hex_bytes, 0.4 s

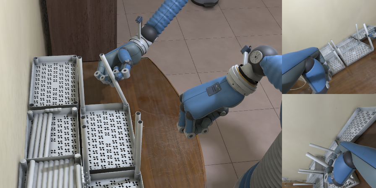R -66 1131 1344, 2 1 -100, -93 38 -1, 0, tips 31 57 175, 33 91 178, 11 72 101, -19 69 90. L 204 983 943, 0 100 0, 99 0 15, 0, tips 37 -70 129, 32 -76 198, 10 -70 120, -18 -65 106. Camera 1978, 2 67 75, 100 -4 0

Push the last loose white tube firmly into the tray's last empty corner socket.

7B06CC7FE7EC8075CBFFF800800800800800800800800800800800800800800800800800800FFF800800800800800800800800800800800800
